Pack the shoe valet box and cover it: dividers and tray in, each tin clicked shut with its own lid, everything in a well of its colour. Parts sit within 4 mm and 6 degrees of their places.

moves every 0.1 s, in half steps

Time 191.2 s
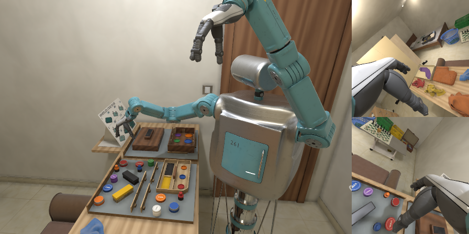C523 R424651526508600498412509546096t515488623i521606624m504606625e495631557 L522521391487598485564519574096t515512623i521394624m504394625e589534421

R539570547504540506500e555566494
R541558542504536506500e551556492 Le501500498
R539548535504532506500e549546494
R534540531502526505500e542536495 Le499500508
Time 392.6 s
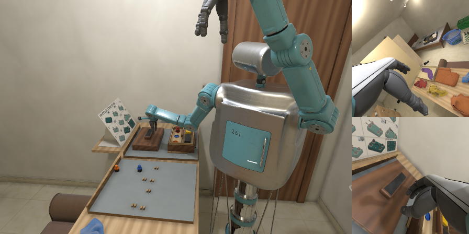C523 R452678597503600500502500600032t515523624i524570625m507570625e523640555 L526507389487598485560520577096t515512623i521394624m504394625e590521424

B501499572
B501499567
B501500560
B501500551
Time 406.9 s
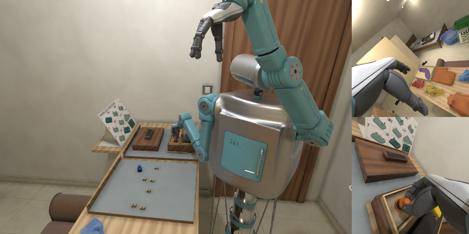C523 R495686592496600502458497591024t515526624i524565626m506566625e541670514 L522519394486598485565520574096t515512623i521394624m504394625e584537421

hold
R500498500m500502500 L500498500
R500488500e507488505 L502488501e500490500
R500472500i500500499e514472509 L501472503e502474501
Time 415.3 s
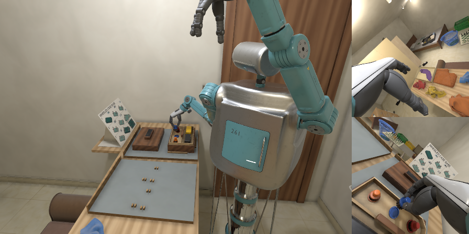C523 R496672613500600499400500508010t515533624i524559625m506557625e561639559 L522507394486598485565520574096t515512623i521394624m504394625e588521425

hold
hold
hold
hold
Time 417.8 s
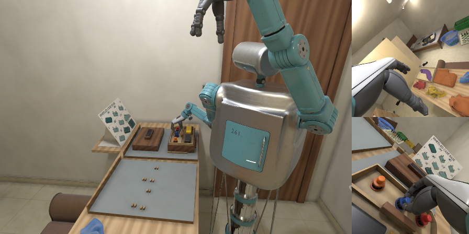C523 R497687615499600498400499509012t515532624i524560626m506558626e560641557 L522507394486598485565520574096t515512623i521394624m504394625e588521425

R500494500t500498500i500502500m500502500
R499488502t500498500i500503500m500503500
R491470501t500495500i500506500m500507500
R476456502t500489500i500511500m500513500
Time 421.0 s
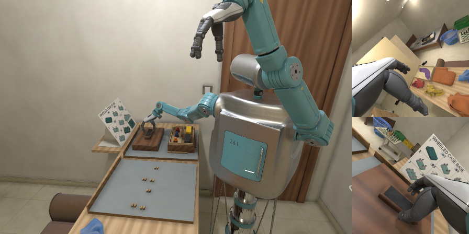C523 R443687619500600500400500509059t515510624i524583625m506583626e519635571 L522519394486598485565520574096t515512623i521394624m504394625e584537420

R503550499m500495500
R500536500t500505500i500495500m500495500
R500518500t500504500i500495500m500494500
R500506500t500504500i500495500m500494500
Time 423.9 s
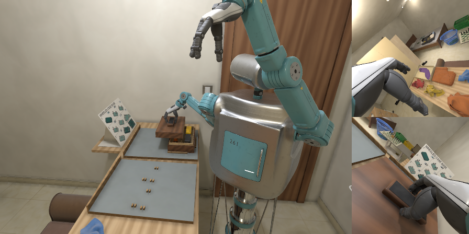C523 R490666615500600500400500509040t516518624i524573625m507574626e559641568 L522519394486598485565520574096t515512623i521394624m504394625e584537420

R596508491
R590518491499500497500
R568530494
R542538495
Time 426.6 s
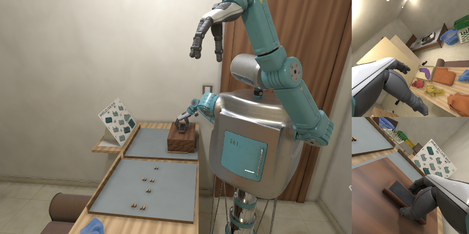C523 R508679613500600502400500509040t516518625i524573625m507573626e572647557 L522519394486598485565520574096t515512623i521394624m504394625e584537420

R500500500
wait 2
R500500500t501517497i499492499m499492498
R500498500t500503500i500499500m500499500
Rt500499500i500501500m500501500
R500496500t500499500i500501500m500501500
R502492501t500499500i500502500m500502500
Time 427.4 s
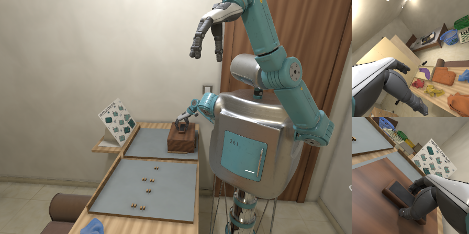C523 R508679613500600502400500509044t516516625i525575626m507575626e571647557 L522519394486598485565520574096t515512623i521394624m504394625e584537420

R502486501t500498500i500503500m500502500
R500470500t500494500i500508500m500508500
R500450500t500489499i499512499m500512499
R501424498t499488499i499513499m500513499
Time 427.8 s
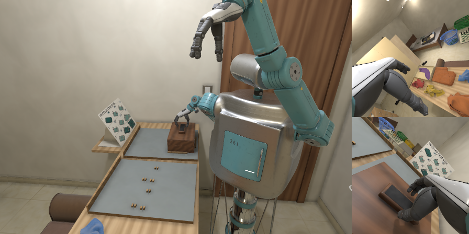C523 R508670613500600502400500509061t516509624i524585625m507585626e572644559 L522519394486598485565520574096t515512623i521394624m504394625e584537420

R500408500i499508500e502470530
R498410499t499496500e486480529
R498424499e481486523
R500456500e488490515
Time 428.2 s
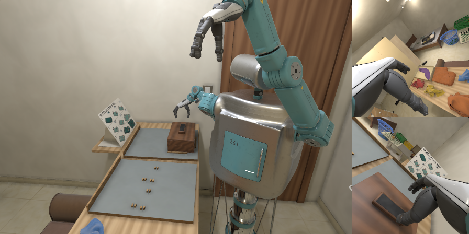C523 R508653613500600502400500509073t515503624i524591625m507591625e571639565 L522519394486598485565520574096t515512623i521394624m504394625e584537421

hold
hold
R500500500
hold
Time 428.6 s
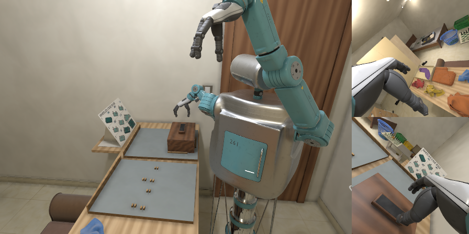C523 R508652613500600502400500509073t515503624i524590626m507591625e570639565 L522519394486598485565520574096t515512623i521394624m504394625e585536421

hold
hold
hold
hold
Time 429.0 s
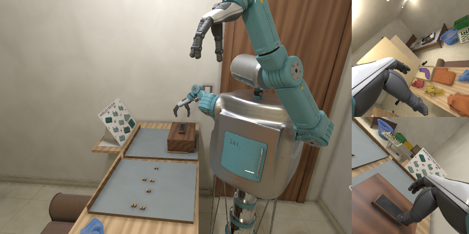C523 R508652613500600502400500509073t515503624i524590626m507591625e570639565 L522519394486598485565520574096t515512623i521394624m504394625e585536421

hold
hold
hold
hold
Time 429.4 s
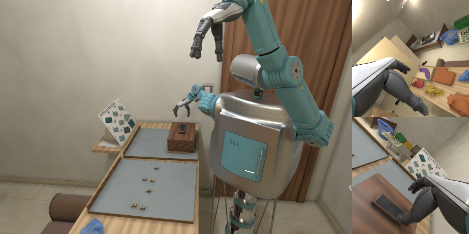C523 R508652613500600502400500509073t515503624i524590626m507591625e570639565 L522519394486598485565520574096t515512623i521394624m504394625e585536421

done
